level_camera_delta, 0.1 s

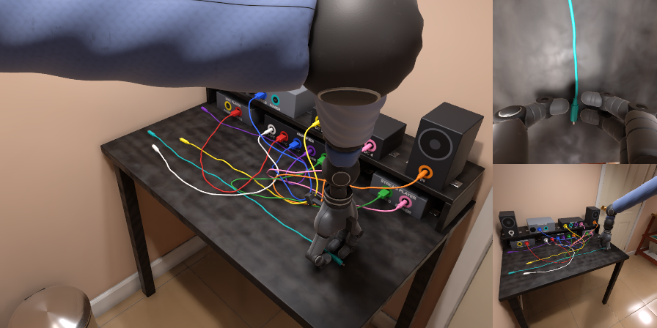R 213 772 664, 6 100 -3, 78 -3 63, 18, tips 0 -20 158, 15 19 160, -15 20 160. Base. Camera 775, 1 60 80, 100 -1 0

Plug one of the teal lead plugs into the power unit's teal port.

R500501500500500500495t500504501i500496501m500496501
